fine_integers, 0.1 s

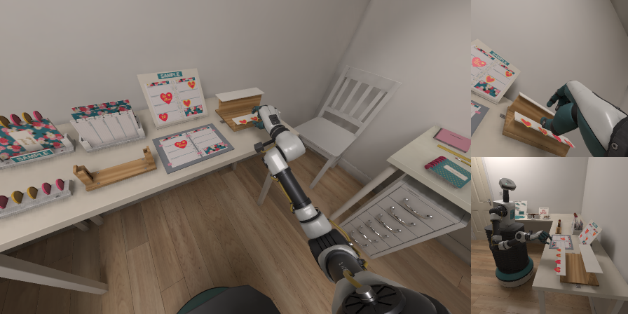R 654 -391 910, 84 -4 -54, 54 -2 84, 13, tips 15 27 125, 15 67 125, 6 43 74, -10 40 66, -22 39 60. Base. Head -26 34. Camera 176 -43 1262, 60 -36 -71, -43 -90 9
65446,-39094,90981,16456,15780,8561,1307,1494,2698,12456,1518,6670,12535,640,4338,7438,-983,4038,6616,-2171,3912,5986,0,0,0,-4518,5990

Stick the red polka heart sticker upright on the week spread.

65932,-39059,89980,16453,15780,8556,1316,1510,2693,12480,1462,6644,12546,634,4337,7447,-954,4040,6580,-2145,3911,5941,7,-4,-1,-4495,5991
